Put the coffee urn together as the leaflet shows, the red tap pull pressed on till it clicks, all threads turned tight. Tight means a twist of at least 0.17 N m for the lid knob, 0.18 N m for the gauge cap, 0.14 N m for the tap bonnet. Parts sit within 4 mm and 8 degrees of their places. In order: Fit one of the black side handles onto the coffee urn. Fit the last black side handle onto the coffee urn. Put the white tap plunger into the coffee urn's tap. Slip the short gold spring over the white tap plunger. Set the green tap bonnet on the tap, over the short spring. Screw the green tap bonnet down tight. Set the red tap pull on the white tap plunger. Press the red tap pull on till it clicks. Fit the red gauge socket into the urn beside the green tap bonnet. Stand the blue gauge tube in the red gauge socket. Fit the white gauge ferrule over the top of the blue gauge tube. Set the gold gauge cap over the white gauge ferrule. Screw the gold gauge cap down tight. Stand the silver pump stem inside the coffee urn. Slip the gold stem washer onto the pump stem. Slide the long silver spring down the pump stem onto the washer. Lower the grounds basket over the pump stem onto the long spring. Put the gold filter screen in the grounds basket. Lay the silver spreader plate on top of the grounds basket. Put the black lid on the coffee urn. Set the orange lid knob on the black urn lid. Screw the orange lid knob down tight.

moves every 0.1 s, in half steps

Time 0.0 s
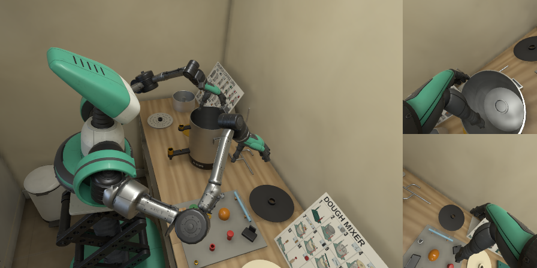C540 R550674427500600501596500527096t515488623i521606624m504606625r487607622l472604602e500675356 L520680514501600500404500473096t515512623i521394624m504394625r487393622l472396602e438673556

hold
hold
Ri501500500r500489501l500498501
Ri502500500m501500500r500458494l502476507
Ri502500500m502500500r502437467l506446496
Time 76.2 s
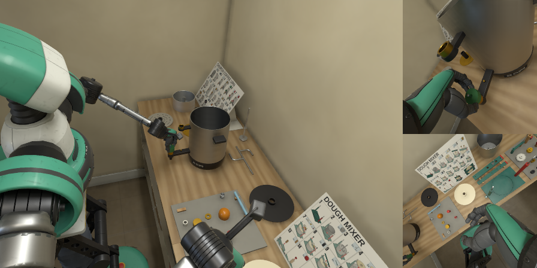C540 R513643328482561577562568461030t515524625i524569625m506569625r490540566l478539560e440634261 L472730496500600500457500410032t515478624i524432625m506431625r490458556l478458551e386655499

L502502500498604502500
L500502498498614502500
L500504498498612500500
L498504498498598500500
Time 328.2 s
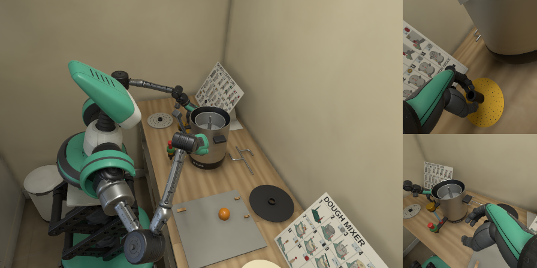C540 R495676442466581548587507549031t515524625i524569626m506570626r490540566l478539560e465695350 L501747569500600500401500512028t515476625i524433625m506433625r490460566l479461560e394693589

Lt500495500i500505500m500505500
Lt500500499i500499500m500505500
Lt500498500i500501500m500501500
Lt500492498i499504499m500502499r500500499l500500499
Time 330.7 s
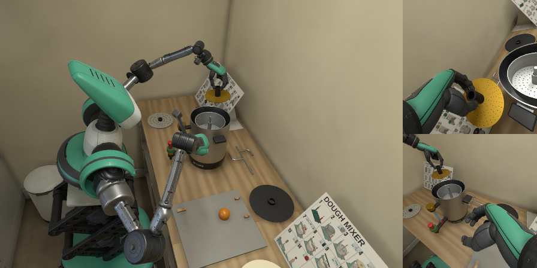C540 R495677442466581548587507549031t515524625i524569626m506570626r490540566l478539560e465695350 L529674552507600498403508524022t515473624i524435626m507436625r490457556l478458551e429667573

L481454382502498504500
L473470378502498506500e510466474
L467482378502496506500e506468476
L467500384502496506500e508474478
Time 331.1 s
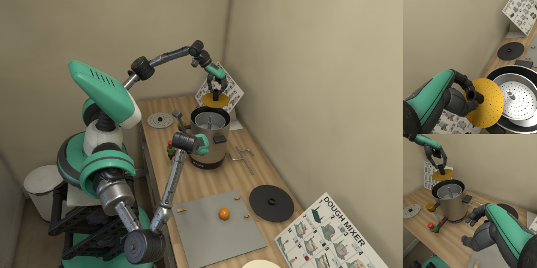C540 R495676442466581548587507549031t515524625i524569626m506570626r490540566l478539560e465695350 L525667532505600499403505523022t515473624i524435626m507436625r490457556l478458551e432660568

L469520394500496506500e510484482
L477536422500498506500
L486546460
L494540488
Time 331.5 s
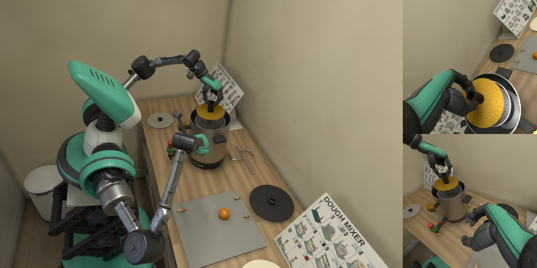C540 R495676442466581548587507549031t515524625i524569626m506570626r490540566l478539560e465695350 L519673512501600500402501521022t515473624i524435626m507436625r490457556l478458551e433659566

L498522500
hold
hold
hold
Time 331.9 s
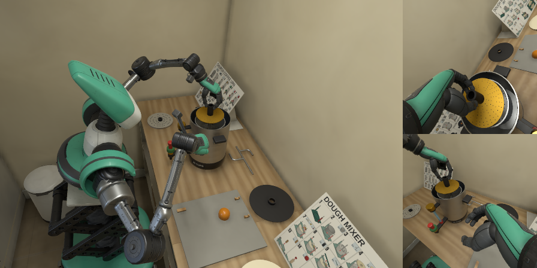C540 R495676442466581548587507549031t515524625i524569626m506570626r490540566l478539560e465695350 L519676512501600500402501521022t515473624i524435626m507436625r490457556l478458551e433660567

L504504500496500504500
L508508502492500506500
L508510502
L504508500
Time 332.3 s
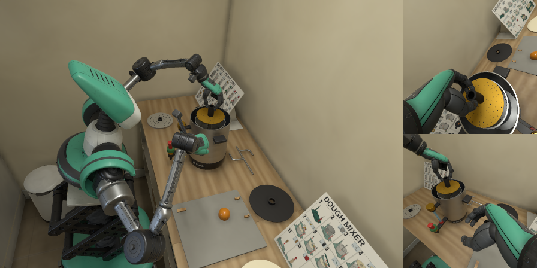C540 R495676442466581548587507549031t515524625i524569626m506570626r490540566l478539560e465695350 L520678512498600497402499521022t515473624i524435626m507436625r490457556l478458551e434661567

L500508498
L498512500
L498522502
L500534502
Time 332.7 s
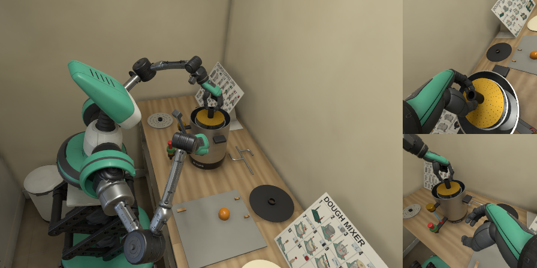C540 R495676442466581548587507549031t515524625i524569626m506570626r490540566l478539560e465695350 L520680512498600497402499521022t515473624i524435626m507436625r490457556l478458551e434663568

L500534500
L500526498
L500514500
hold
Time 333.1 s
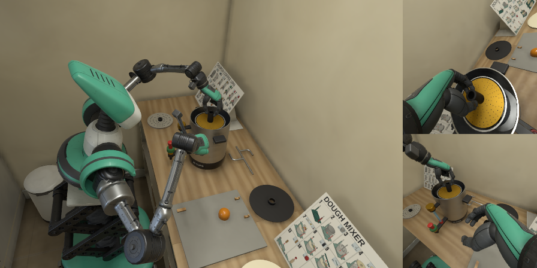C540 R495676442466581548587507549031t515524625i524569626m506570626r490540566l478539560e465695350 L520686512498600497402499521022t515473624i524435626m507436625r490457556l478458551e433665569

hold
hold
L498500500498500500500
L498500500496500500500
L500504502
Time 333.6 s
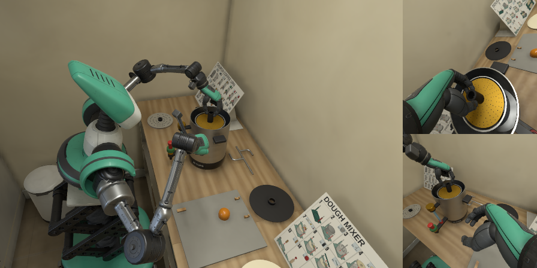C540 R495676442466581548587507549031t515524625i524569626m506570626r490540566l478539560e465695350 L520686512498600495402499521022t515473624i524435626m507436625r490457556l478458551e433666570

L500506500
L500510500
L498510500t502487497m499505499
L498514500e498500502
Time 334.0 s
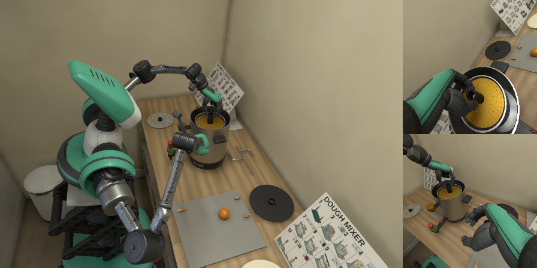C540 R495676442466581548587507549031t515524625i524569626m506570626r490540566l478539560e465695350 L520688512498600495402499521022t515473624i524435626m506436625r490457556l478458551e433666570

L500514500e496498502
L500508500
hold
hold
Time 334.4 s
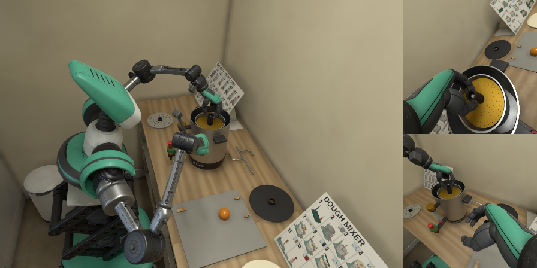C540 R495676442466581548587507549031t515524625i524569626m506570626r490540566l478539560e465695350 L520690512498600495402499521022t516473624i524435626m506437625r490457556l478458551e432666571

L498516500
L498538500
L500556500
L502558500502500500500
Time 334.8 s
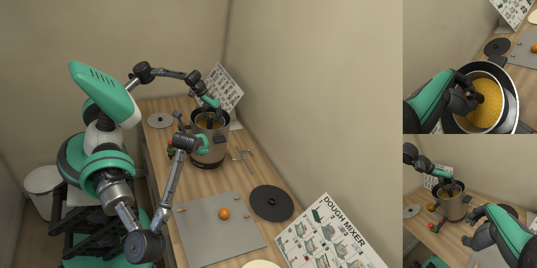C540 R495676442466581548587507549031t515524625i524569626m506570626r490540566l478539560e465695350 L520698512498600495402499521022t516473624i524435626m506437625r490457556l478458551e432669572

L500548500
L498534500
L498518500500500498500
hold
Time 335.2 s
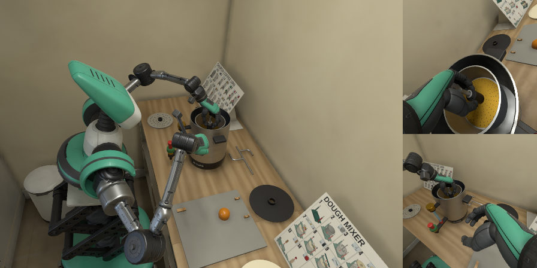C540 R495676442466581548587507549031t515524625i524569626m506570626r490540566l478539560e465695350 L520704512498600496402499521022t516473624i524435626m506437625r490457556l478458551e432672573

hold
hold
L500502500t500490498i500506499m500503499
L500504500t500497499i500502499m500501499
Lt500501500i500499500m500499500
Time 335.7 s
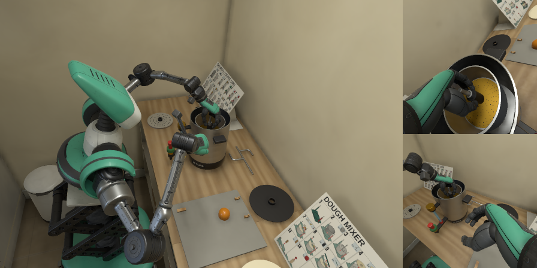C540 R495676442466581548587507549031t515524625i524569626m506570626r490540566l478539560e465695350 L520704512499600496402500521023t515473624i524435626m506436625r490457556l478458551e432672573

L500502500t500501500i499498500m500499500
L500498500t500502500i499498500m500498500
L500492500t500502500i500498500m500497500
L500474500t500505500i500495500m500493500r500501501l500501501
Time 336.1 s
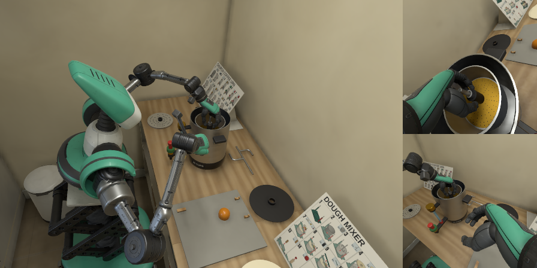C540 R495676442466581548587507549031t515524625i524569626m506570626r490540566l478539560e465695350 L520704512499600496402500521028t515476624i523432626m506433625r490457556l478458551e432672573

L498452500t500510500i500490500m500488500r500501502e502478490
L498424500i500490500m500489500r500502506l501502505e502464484
L494406504500502500500r500501504l501501504
L472408526500514500500r501503504
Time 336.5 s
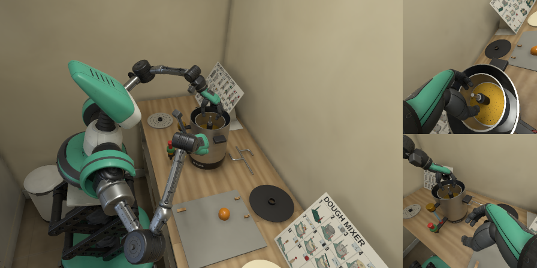C540 R495676442466581548587507549031t515524625i524569626m506570626r490540566l478539560e465695350 L519688513499600496402500522049t515485624i524421626m506421625r490459561l478460555e432667571

L446430554500528500500r500501505l500500502
L425460582498536500500
L413488591498540500500l500500502e420536555
L409510593498542500500e412544553
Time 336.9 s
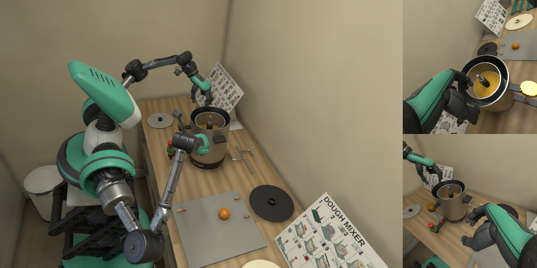C540 R495676443466581548587507549031t515524625i524569626m506570626r490540566l478539560e465695350 L504682529498600496411501545050t515486624i524421626m506421625r490460565l478460557e421670579

L411522591500540500500r500500501l501500502e412546545
L413536589500538500500e414550537
L415546587500536500500e414546529
L417558585500534500500
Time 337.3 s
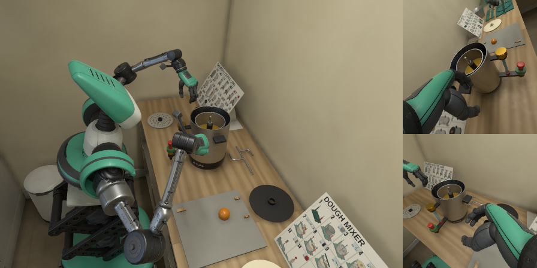C540 R495676442466581548587507549031t515524625i524569626m506570626r490540566l478539560e465695350 L488689547499600496425502566050t515486624i524421626m506421625r490460566l479461559e403679587

L421564581500534500500
L425572580500534500500
L427576578502532500500
L429578576502532500500
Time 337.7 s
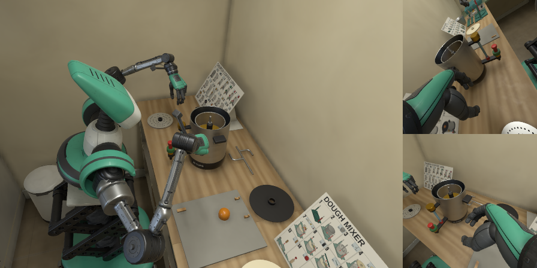C540 R495676442466581548587507549031t515524625i524569626m506570626r490540566l478539560e465695350 L473703563499600497442502581050t515486624i524421626m506421625r490460566l479461559e387687589

L430582572502532500500
L434584570502534500500
L436586570502534500500
L438588568502536500500
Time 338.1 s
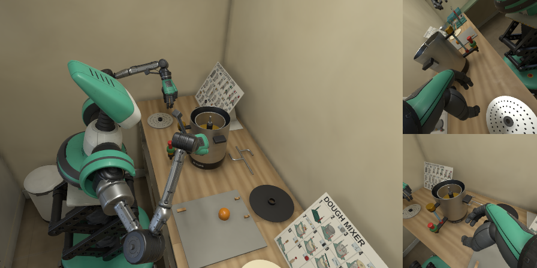C540 R495676442466581548587507549031t515524625i524569626m506570626r490540566l478539560e465695350 L462718575499600498459501591050t515486624i524421626m506421625r490460566l479461559e376691588

L440592564502538498500
L448592554502536498500
L460590544502530498500
L476578526502518500500
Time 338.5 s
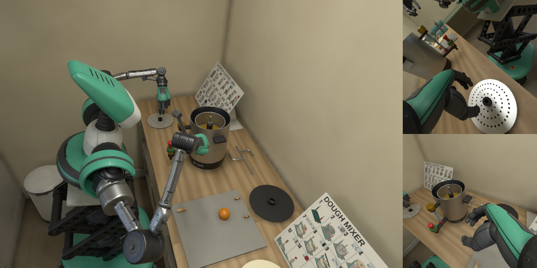C540 R495676442466581548587507549031t515524625i524569626m506570626r490540566l478539560e465695350 L451739588500600499484501599050t515486624i524421626m506421625r490460566l479461559e372692587

L490560512502508500500
L498534502
hold
hold
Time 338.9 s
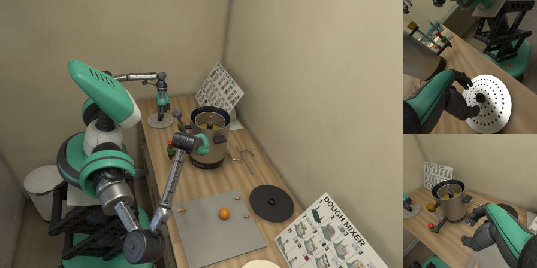C540 R495676442466581548587507549031t515524625i524569626m506570626r490540566l478539560e465695350 L450745588500600500485500599050t515486624i524421626m506421625r490460566l479461559e372692587

hold
hold
L496514502t500497500i500503500m501503500
L492530502t500495500i500505500m501505500
L492544502t500495500i500506500m500505500
